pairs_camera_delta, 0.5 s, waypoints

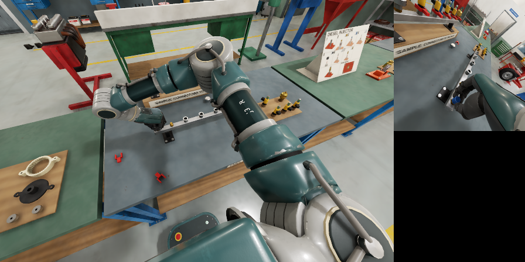R -176 -18 582, 1 58 81, 88 -39 27, 2, tips 11 37 123, 25 56 125, 6 51 123, -11 43 56, -22 42 51. Base. Camera 552, 0 -60 -80

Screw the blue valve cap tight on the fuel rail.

position x=+0 y=-3 z=+0 rotation rx=-0.2 ry=+1.9 rz=+2.7 grip=-2 thumb thumb_x=+12 thumb_y=+20 thumb_z=-7 index index_x=-4 index_y=-13 index_z=-5 middle middle_x=+0 middle_y=-3 middle_z=-2 ring ring_x=+0 ring_y=+0 ring_z=+0 little little_x=+1 little_y=+0 little_z=+0 | base forward=-1 left=-1 turn_left=+0.0
